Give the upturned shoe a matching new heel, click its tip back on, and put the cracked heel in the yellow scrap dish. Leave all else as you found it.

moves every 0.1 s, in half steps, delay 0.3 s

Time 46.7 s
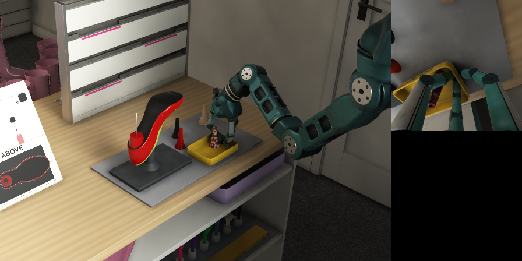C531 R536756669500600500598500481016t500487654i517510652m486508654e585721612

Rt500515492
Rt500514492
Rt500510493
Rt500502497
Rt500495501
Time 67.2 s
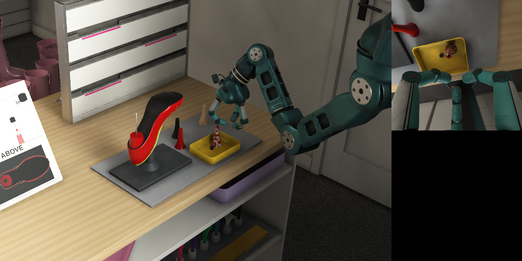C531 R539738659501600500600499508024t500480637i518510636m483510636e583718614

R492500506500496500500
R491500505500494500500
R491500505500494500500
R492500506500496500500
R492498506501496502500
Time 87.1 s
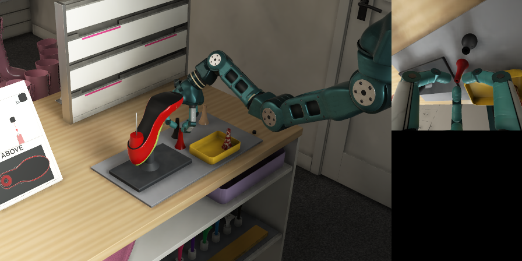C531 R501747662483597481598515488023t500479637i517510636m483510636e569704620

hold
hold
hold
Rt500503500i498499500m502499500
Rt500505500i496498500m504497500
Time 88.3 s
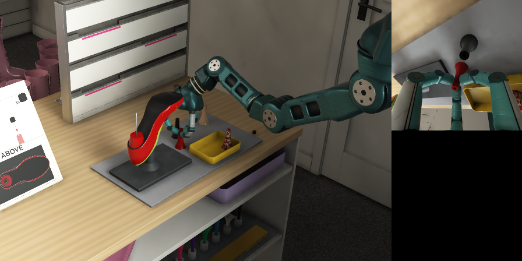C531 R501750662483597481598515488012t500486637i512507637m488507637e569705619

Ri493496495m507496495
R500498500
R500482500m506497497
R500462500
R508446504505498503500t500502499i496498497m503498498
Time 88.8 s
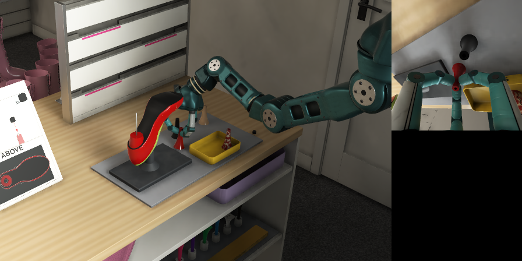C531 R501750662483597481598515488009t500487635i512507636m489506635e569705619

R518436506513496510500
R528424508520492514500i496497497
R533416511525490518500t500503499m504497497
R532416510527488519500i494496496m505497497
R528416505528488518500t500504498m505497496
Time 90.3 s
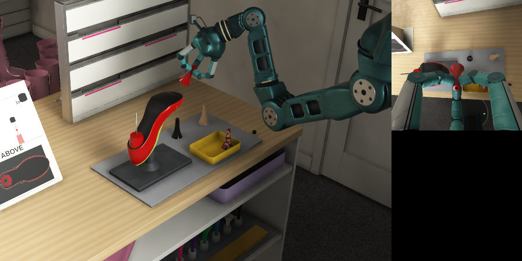C531 R506692655458588521589536529009t500487636i511506636m489506636e568703620

R423502431488486471500
R426510434489488468500i495496495m504497497
R429516437490488469500t500503498i494496495m505497497
R434520443491490474500i494496495
R450524456493492480500i494496495
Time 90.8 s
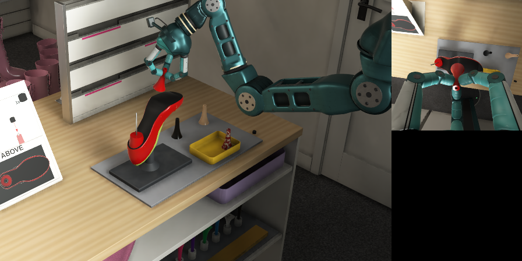C531 R486688634477597508589518541009t500487636i511506636m489506636e548686612

R465522472497494487500i494496495
R481514487i494496495
hold
hold
hold
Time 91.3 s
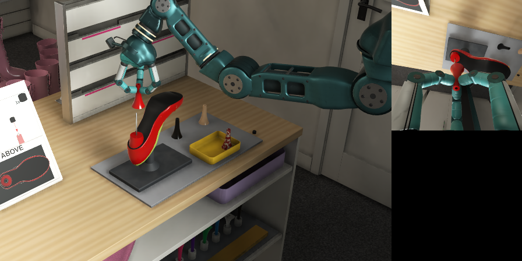C531 R471693620501600500588499548009t500487636i511506636m489506636e537669603

R502510499496500501500
R502518499493500501500
R501520502
R501518502497500500500
R500516500
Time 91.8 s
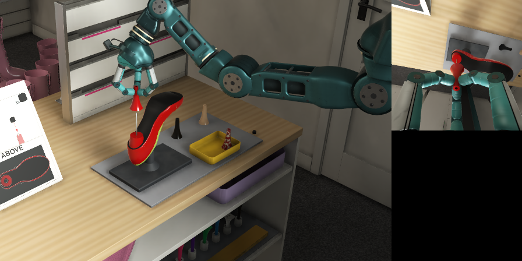C531 R470695620500600499588500548009t500487636i511506636m489506636e537670603

R500516500
R500526500
R500538500
R500546500
R500550500
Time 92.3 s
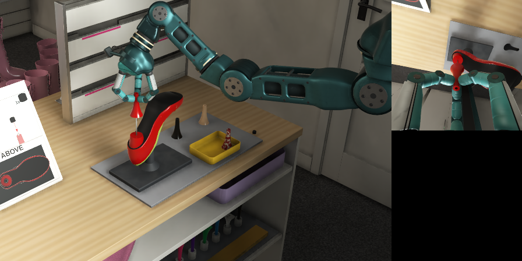C531 R471700620500600496587502548009t500487636i511506636m489506636e538673604

R500548500i494495495m505496497
R500540500i494495495m505496497
R500528500i494495495m505496497
R500518500i494495495m505496497
Ri494495495m505496497
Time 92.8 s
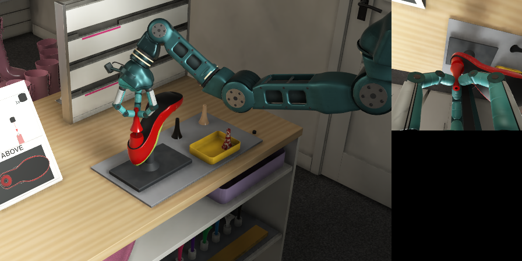C531 R471712620500600496588501548009t500487636i511506636m489506636e540681603

Ri494495495m505496497
Ri494495495m505496497
Ri494495495m505496497
Rt500502499i496496496m504497497
R500506500500502500500t500501500i498499499m501499499
R500504500500504500500t500499500i501500500m499500500
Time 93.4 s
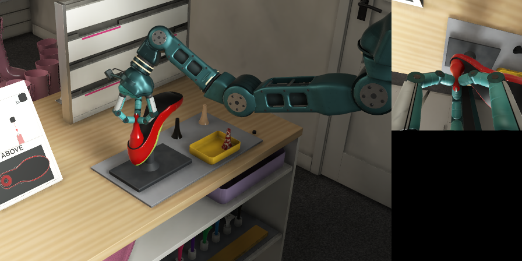C531 R471716620500600496588502548009t500487635i511506635m489506636e540683602

R500504500499502498500i501501500m499501500
R500504500499498498500t500498500i502501500m498501500
Rt500497500i502501500m498501500
R500496500t500494500i505503500m495503500
R500478500t500496500
R503460500501500502500i503502501m496502501
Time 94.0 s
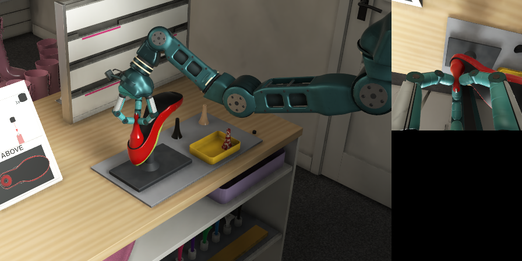C531 R471716620500600496588502548012t500485636i512507636m488507636e540683602

R511448501503500503500t500499501
R524446503502502506500
R543456511506504513500
R561472516508506519500
R575482521511508525500
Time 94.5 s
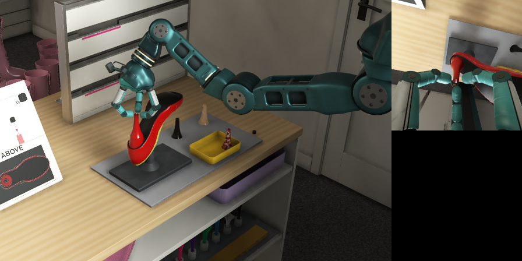C531 R471709620499600497588502548023t500480636i517510636m483510636e540681603

R582490525513510528500
R584498531516512528500
R581506534516514528500
R579514538518514527500
R580520542520516527500
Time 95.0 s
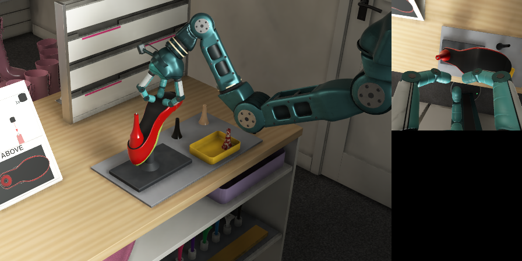C531 R488701625478597507589517543024t500479637i517510636m482510637e551698605

R583526548519518526500
R584534552518518521500
R583540555517520517500
R580544558513522510500
R574548560508522504500
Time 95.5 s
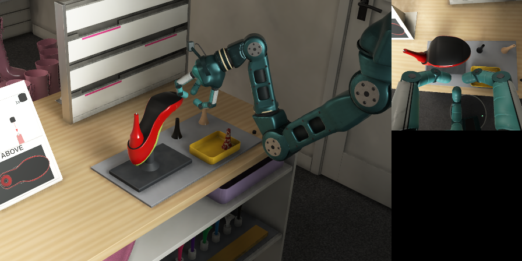C531 R509704637456585528587534535024t500479637i517510636m482510637e573719604

R571554563500522497500
R570558564494522492500
R565558565488522486500
R560560565483522483500
R554558561479520481500
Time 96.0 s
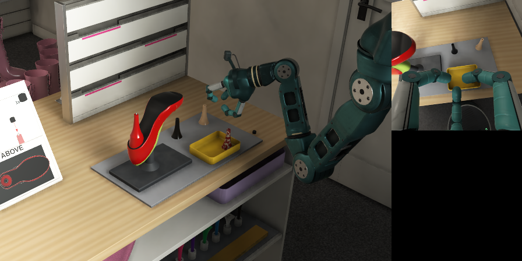C531 R531717653456578544590539521024t500479637i517510636m482510637e592731598

R549558558473518481500
R545556556470516480500
R542554556470514480500
R541554555470514483500
R537556553470512483500
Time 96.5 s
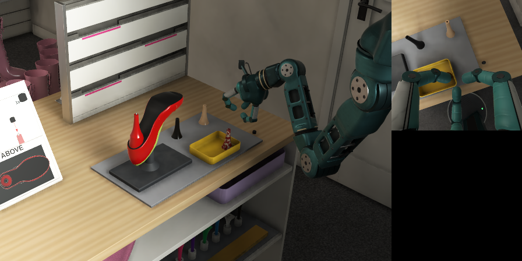C531 R547733670477591535597526497024t500479637i517510636m482510637e596729604

R534558553471510485500
R530556548476508487500
R525546536482506491500
R517532523492504496500
R508514509
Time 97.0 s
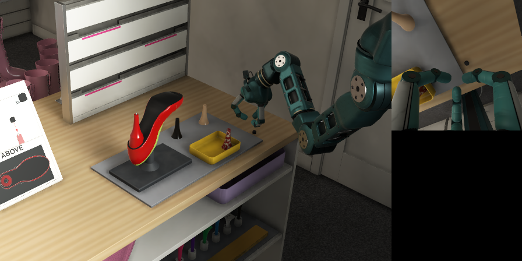C531 R559749685496600509598506481024t500479637i517510636m482510637e596719618

R501502502500500500500
hold
hold
R500514500t500502499i499499499m501499499
R500524500t500504498i496498497m504498497
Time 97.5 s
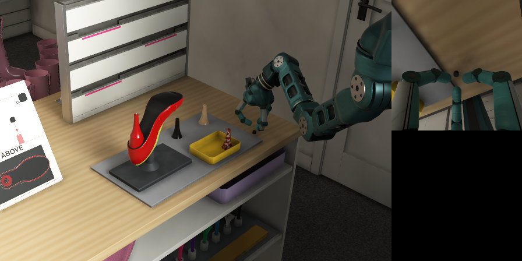C531 R563756690500600500597500477024t500479637i517510636m482510637e596714624

R500526500t500501499i499499499m501499499
R500522500t500502499i497498499m503498499
R499518498t500503499i496497498m505497498
R500512500t500504498i495497497m505497497
R500506500t500498502i503501502m498501502
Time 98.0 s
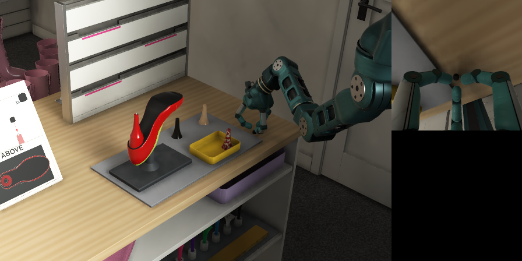C531 R563760690500600500597500478019t500482635i515509635m485509635e597715624

Rt500497502
hold
Rm497502502
Rt500503500i498499500m501500501
R499502498t500505500i496498500m503498501
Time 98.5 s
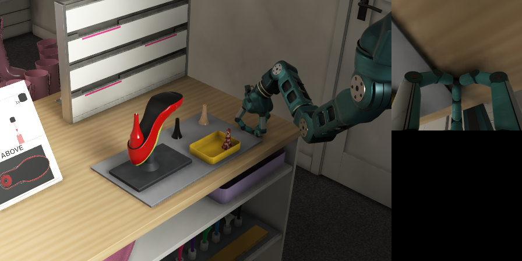C531 R563763690500600500597500478016t500482636i514508635m487508635e597715623

R499504498t500505500
Rt500504500i496498500m504498500
Rt500504500i496498500m504498500
Rt500499500i498499500m502499500
Rt500500499i498499498m502499498
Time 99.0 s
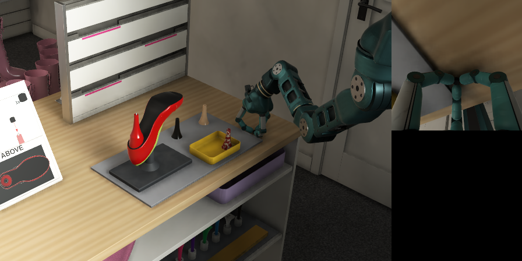C531 R563763690500600500597500478012t500486636i513507636m488507636e597715623

Rt500502498i496498497m504498497
hold
Ri497498498
hold
R500500500
R500492500
R498482501i498499498m502498498
R498472501t500501500i499499499m501499499
R499466498503500500500
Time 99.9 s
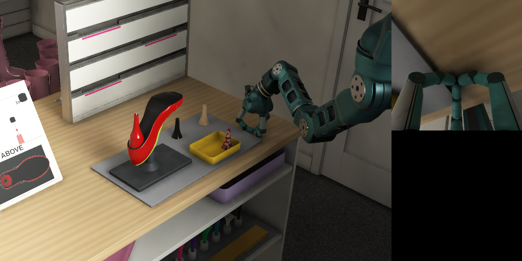C531 R563763690500600500597500478008t500488636i511506636m490506636e597715623

R494452492510496502500t500501499
R486438483515494506500
R474424472521492509500i498498499m502498499
R462416461525488511500t500502499i498498498m502498498
R454418455526486512500i497498498m503498498
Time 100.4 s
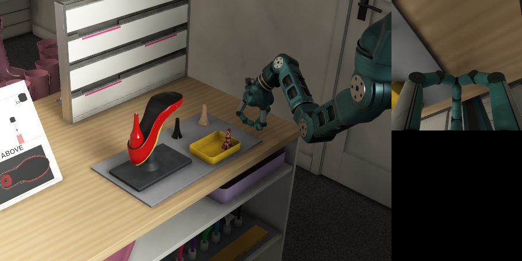C531 R562755690499600503598502479008t500488636i511506636m489506636e596716623

R447422450527486514500i497498498m503498498
R443428448524484513500i497498498m503498498
R439434447522482513500i497498498m503498498
R435438445519482513500m503498498
R434442443516482513500m503498498
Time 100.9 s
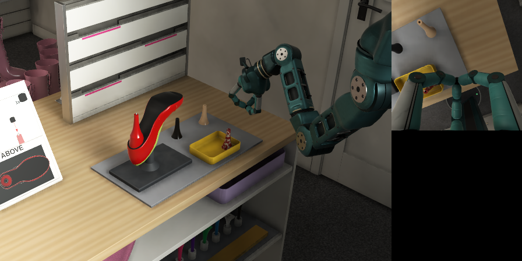C531 R551733680487596526598516492008t500488636i511506636m490506636e594722615

R434444443511480509500i498498499m502498499
R431448443505480506500t500501499i498498499m502498499
R427452441501480504500i499498499m501498499
R424456441497480500500
R423458442493480495500m502498498
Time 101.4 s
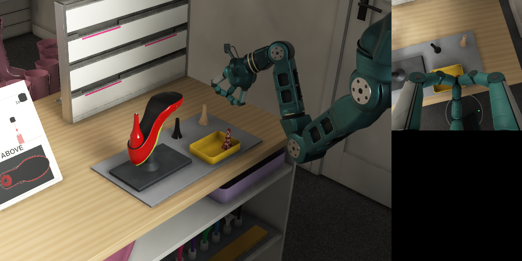C531 R533716665471588538596527512008t500488636i511506636m490506636e587722610

R420462442491480492500
R418468441487480488500
R417472442485482482500
R414478442483482480500
R411484441482484479500
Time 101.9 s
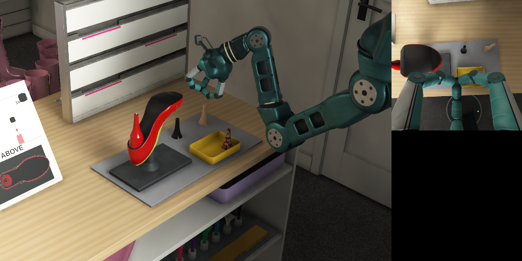C531 R512704648466589529592526529008t500488636i511506636m490506636e571713611

R411494441484484474500i498498498m502498498
R411500444484486474500t500502499i497497498m502498498
R415510449486488478500i497497498m502498498
R421520456490490479500i497497498m502498498
R439526468493492485500i498497498m503497498
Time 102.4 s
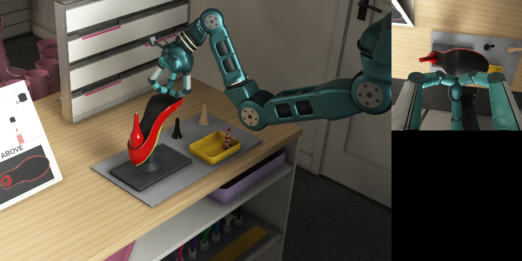C531 R489699631483598510590512541008t500488636i511506636m490506636e550695608

R459524480496496493500i498497498m503497498
R481516493i498497498m503497498
Ri498497498m502497498
Ri498498498m502498498
Rt500501499i499498499m501498499
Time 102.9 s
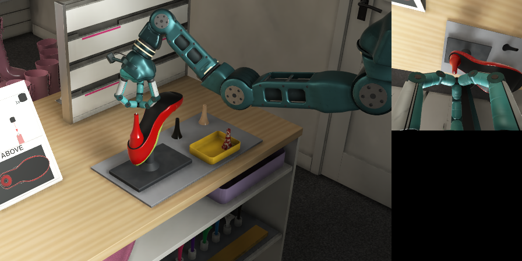C531 R471704620501600500588499548008t500488636i511506636m490506636e538677602

R500502500i499498499m501498499
R499510498i499498499m501498499
R499518498i499498499m501498499
R500518500
R500514500
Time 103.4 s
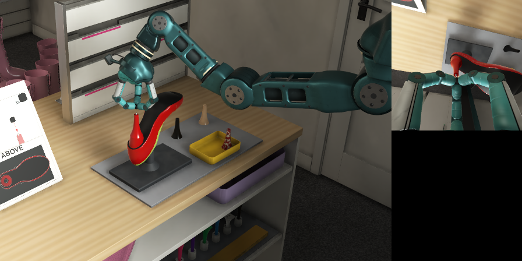C531 R471705620500600500588500548008t500488636i511506636m490506636e538678602

R500510500
R500508500
hold
Ri499498499m501498499
Ri499498499m501498499
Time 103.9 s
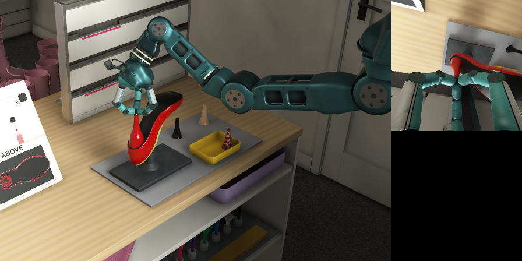C531 R470709620500600500588500548008t500488636i511506636m489506636e539680602

R500502500i499498499m501498499
Rt500502499i498497498m503497498
R500506500t500504497i494495495m506495495
R500510500t500507495i490493492m510493492
R500514500t500508496i490493492m511492492
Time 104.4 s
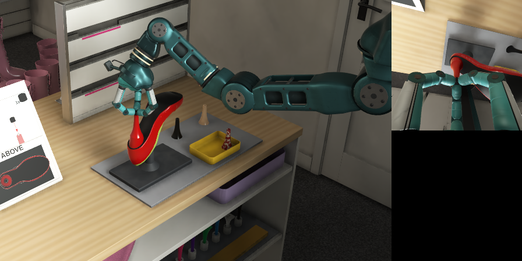C531 R470709620500600500588500548008t500488635i511506636m489506636e539680602

R500520500t500509494i488492490m512491490
R498524501t500510494i487491489m514491489
R498528501t500511493i486490488m514490488
R498528501i486490489m514490489
Rm515491488
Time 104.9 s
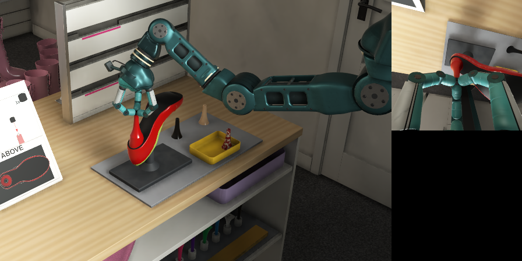C531 R470710620499600501588501548007t500488635i511506635m490506635e539681602

R498522501
R498514501
R498506501
R498500501
R498496501
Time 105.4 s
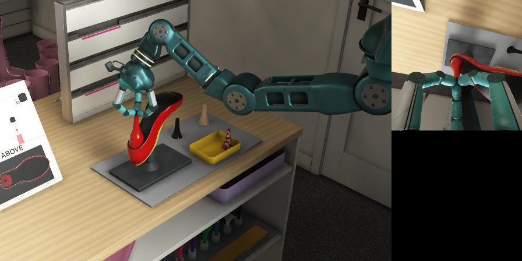C531 R470710620499600501588501548007t500488635i511506635m490506635e539681601

R498494501
R498494501
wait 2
Rt500506496i492495494m508495494
R498496501t500500499i499500500m501500500
R498498501t500499500i501500500m499500500
Rt500498500i502501500m499501500
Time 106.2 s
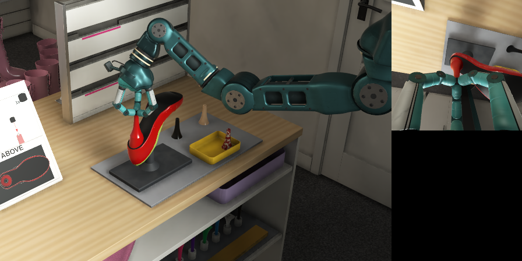C531 R470710620500600500588500548007t500489636i510506636m490506636e539680602

Rt500497500i502501499m498501499
R500498500t500497500i503502500m498501499
R500488500t500492500i507504500m492505499
R502476499t500487502i512507501m488507500
R502470499t500484502i515508503m485508502
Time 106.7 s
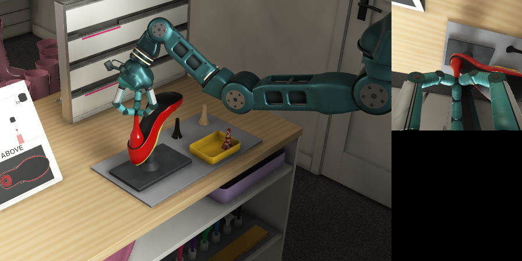C531 R470709620500600500588500548011t500486636i512507636m488507637e539680602

R502470499501500504500t500485507i516509511m485509510
R503472497503502510500t500483514i516509515m485509516
R505476496506504519500t500483513i515509512m486508513
R506474492506506526500t500483508i515509506m485508507
R509476489509506529500t500485502i515508502m485508502
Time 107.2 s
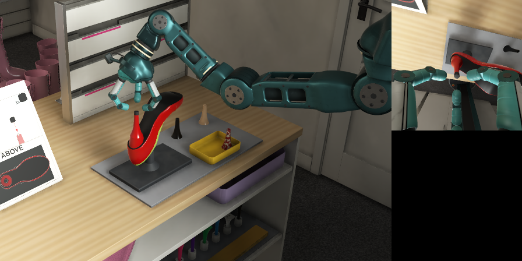C531 R470703620499600501588501548048t500468639i528516640m472516640e538678602

R510478487510506531500t500484499i515509500m484509500
R508480485509508532500t500481499i515509499m484509499
R510480487509508532500t500481500i516509499m484509499
R510482487510506533500t500481500i515509500m485509500
R510482484510506533500t500489500
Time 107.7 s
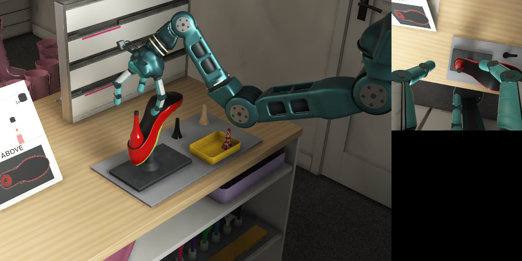C531 R472696618474596509588519544104t500441652i553531653m448530653e543691600

R511482483509508532500t500494500
R511482483509508529500t500499500
R511482483509506526500
R508484485507504520500
R507488486504502515500
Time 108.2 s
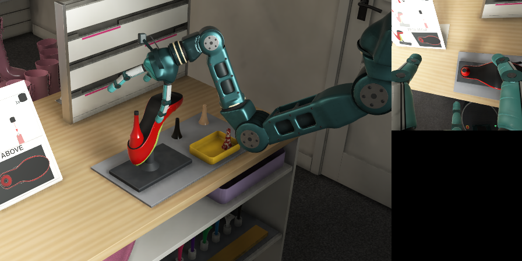C531 R474691614447582519581543541148t500416652i573542652m427542653e551706595

R505492493502502509500
R502498499
hold
hold
hold
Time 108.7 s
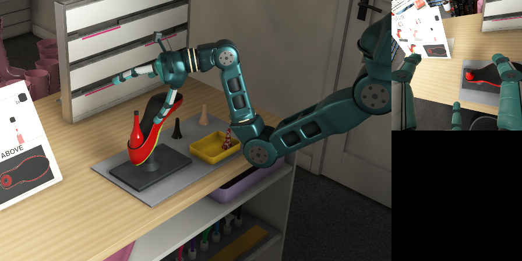C531 R476686610434571526574554540148t500416652i573542653m427542653e555713590

hold
hold
hold
hold
hold
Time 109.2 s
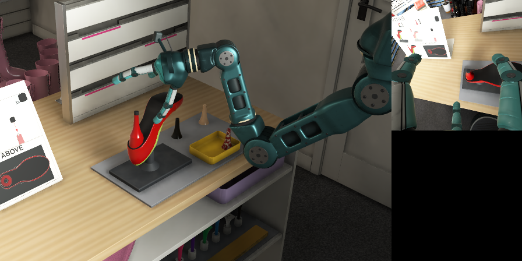C531 R476686610434571526574554540148t500416652i573542653m427542653e555713590

hold
hold
